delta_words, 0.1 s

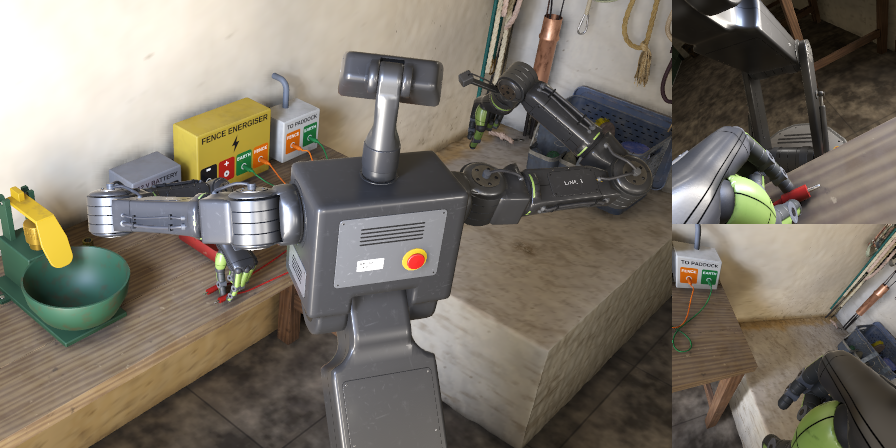R 377 860 1706, -17 99 0, 0 0 100, 15, tips 15 26 124, 15 69 125, 6 43 74, -10 40 66, -21 39 60. L -154 1166 1473, -15 97 -18, -74 1 67, 0, tips 15 -36 124, 16 -57 125, 7 -45 63, -10 -43 56, -22 -42 51. Base. Camera 1181, 4 55 84, 100 -8 0

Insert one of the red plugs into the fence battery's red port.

R tipaway 0 close 1t500500500i500500500m500500500r500500500l501500500 L left 1 up 1 open 1t502480491i503520491m500500500r500500500l501500500 B500500500
